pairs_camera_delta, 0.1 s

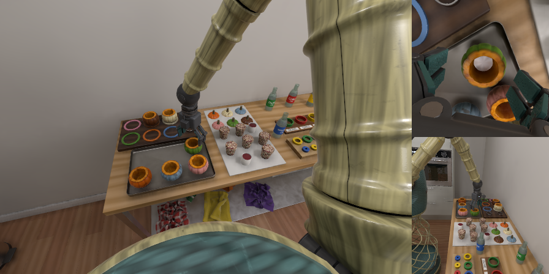R -67 2 744, -1 70 71, 86 37 -35, 102. Base. Head -16 45. Camera 620, 0 -70 -71

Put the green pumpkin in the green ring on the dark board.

position x=+4 y=+11 z=+3 rotation rx=-0.4 ry=+0.2 rz=-0.2 | base forward=+0 left=+0 turn_left=+0.0
